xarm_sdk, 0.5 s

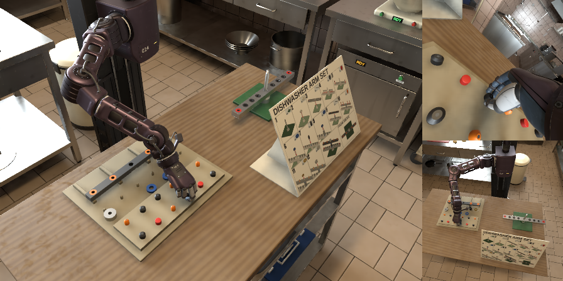R 565 -425 34, 3 -1 -100, 97 -22 3, 10, tips 13 29 104, 20 51 105, 5 51 105, -8 34 52, -17 33 47. Base. Camera 981 -1005 913, -37 64 -68, 86 51 1
arm.set_servo_cartesian([565.2, -425.2, 34.3, 178.1, 0.1, 77.1])
arm.set_gripper_position(103)
arm.move_thumb(12.7, 28.6, 104.0)
arm.move_index(20.0, 51.0, 105.3)
arm.move_middle(4.7, 51.0, 105.0)
arm.move_ring(-8.1, 33.6, 52.4)
arm.move_little(-17.4, 33.1, 47.4)
base.move(0.0, 0.0, 0.0)

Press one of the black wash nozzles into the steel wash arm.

arm.set_servo_cartesian([563.1, -394.6, 82.6, 178.1, 0.1, 77.1])
arm.set_gripper_position(0)
arm.move_thumb(14.8, 49.1, 95.1)
arm.move_index(17.8, 38.3, 100.6)
arm.move_middle(4.2, 41.0, 100.1)
arm.move_ring(-8.0, 33.5, 49.3)
arm.move_little(-17.4, 33.1, 44.2)
base.move(0.0, 0.1, 0.0)
